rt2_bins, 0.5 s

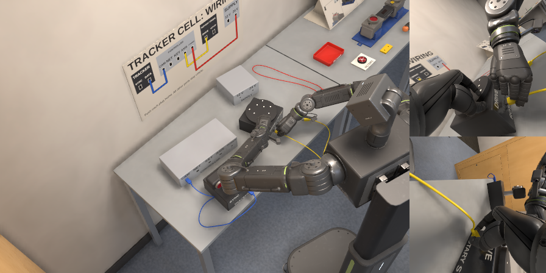R 527 33 45, 47 25 -85, -49 87 -1, 3, tips 13 29 104, 13 52 105, 5 38 53, -9 36 47, -18 35 43. L 557 83 105, 36 -30 -88, -67 58 -47, 6, tips 13 -26 105, 13 -53 105, 6 -36 62, -8 -34 56, -18 -33 50. Base. Camera -468 759 1663, 57 -20 -79, -46 -88 -11

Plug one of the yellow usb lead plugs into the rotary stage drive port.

0 133 131 128 127 130 128 255 128 128 128 128 128 128 128 128 128 128 128 128 128 128 128 128 128 128 128 128 128 253 128 124 128 129 132 128 128 128 128 128 128 128 128 128 128 128 128 128
